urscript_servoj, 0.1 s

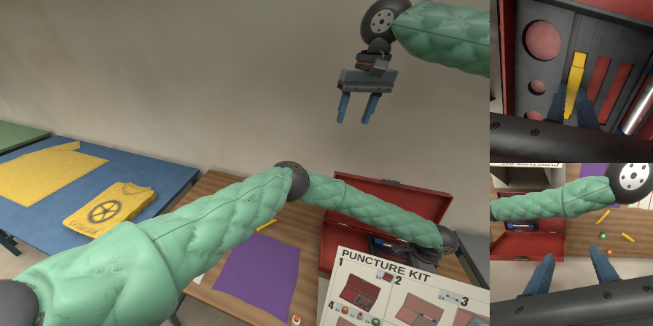R joints 106 35 -82 105 107 -102 58, 703 -70 565, 0 0 -100, -25 97 0, 54. L joints 78 -15 -110 65 86 -70 -8, 673 -396 27, 0 0 -100, 100 -1 0, 17. Torso joints 796. Base. Camera 141 28 755, 77 29 -56, 35 -94 0
servoj([1.8450, 0.6053, -1.4369, 1.8246, 1.8663, -1.7869, 1.0180]) # right
rq_move(131) # right
servoj([1.3629, -0.2655, -1.9127, 1.1259, 1.5029, -1.2243, -0.1433]) # left
rq_move(216) # left
set_torso([0.796])
set_base([0.000, 0.000, 0.0000])

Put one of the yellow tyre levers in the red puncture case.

servoj([1.3615, -0.2658, -1.9135, 1.1240, 1.5013, -1.2224, -0.1438]) # left
rq_move(181) # left
set_base([0.000, 0.000, -0.0001])
